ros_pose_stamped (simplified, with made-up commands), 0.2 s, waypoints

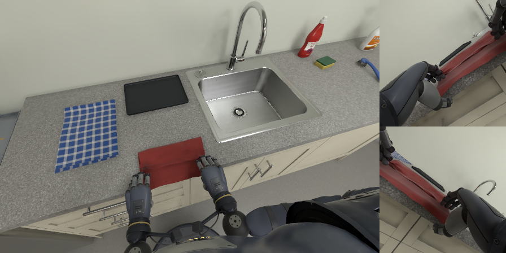R 347 -118 -3, 64 6 -77, 76 8 64, 51, tips 15 13 124, 21 79 125, 4 80 125, -12 81 121, -28 80 110. L 339 82 -3, 64 -5 -77, -77 6 -64, 52, tips 15 -13 124, 21 -79 125, 4 -80 125, -12 -82 122, -27 -83 111. Base. Head -14 54. Camera 121 -18 616, 57 -14 -81, -24 -97 0
right_pose: {position: {x: 0.3467, y: -0.1182, z: -0.0033}, orientation: {x: 0.629, y: 0.698, z: 0.253, w: 0.230}}
right_gripper: {position: 0.0513}
right_thumb: {thumb_x: 0.0154, thumb_y: 0.0131, thumb_z: 0.1243}
right_index: {index_x: 0.0206, index_y: 0.0787, index_z: 0.1251}
right_middle: {middle_x: 0.0041, middle_y: 0.0800, middle_z: 0.1248}
right_ring: {ring_x: -0.0122, ring_y: 0.0808, ring_z: 0.1214}
right_little: {little_x: -0.0276, little_y: 0.0803, little_z: 0.1096}
left_pose: {position: {x: 0.3388, y: 0.0824, z: -0.0030}, orientation: {x: -0.638, y: 0.691, z: -0.249, w: 0.232}}
left_gripper: {position: 0.0516}
left_thumb: {thumb_x: 0.0150, thumb_y: -0.0132, thumb_z: 0.1243}
left_index: {index_x: 0.0211, index_y: -0.0792, index_z: 0.1252}
left_middle: {middle_x: 0.0043, middle_y: -0.0803, middle_z: 0.1254}
left_ring: {ring_x: -0.0124, ring_y: -0.0824, ring_z: 0.1219}
left_little: {little_x: -0.0265, little_y: -0.0826, little_z: 0.1109}
base: {forward: 0.0000, left: 0.0000, turn_left: 0.000}
head: {pan: -0.243, tilt: 0.944}

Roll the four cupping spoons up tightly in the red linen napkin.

right_pose: {position: {x: 0.3507, y: -0.1176, z: -0.0011}, orientation: {x: 0.631, y: 0.698, z: 0.251, w: 0.227}}
right_gripper: {position: 0.0439}
right_thumb: {thumb_x: 0.0154, thumb_y: 0.0170, thumb_z: 0.1243}
right_index: {index_x: 0.0206, index_y: 0.0736, index_z: 0.1251}
right_middle: {middle_x: 0.0041, middle_y: 0.0760, middle_z: 0.1248}
right_ring: {ring_x: -0.0122, ring_y: 0.0757, ring_z: 0.1214}
right_little: {little_x: -0.0275, little_y: 0.0791, little_z: 0.1096}
left_pose: {position: {x: 0.3432, y: 0.0825, z: -0.0010}, orientation: {x: -0.638, y: 0.691, z: -0.249, w: 0.231}}
left_gripper: {position: 0.0437}
left_thumb: {thumb_x: 0.0149, thumb_y: -0.0171, thumb_z: 0.1243}
left_index: {index_x: 0.0211, index_y: -0.0742, index_z: 0.1252}
left_middle: {middle_x: 0.0043, middle_y: -0.0752, middle_z: 0.1254}
left_ring: {ring_x: -0.0124, ring_y: -0.0774, ring_z: 0.1219}
left_little: {little_x: -0.0274, little_y: -0.0901, little_z: 0.1090}
head: {pan: -0.242, tilt: 0.944}
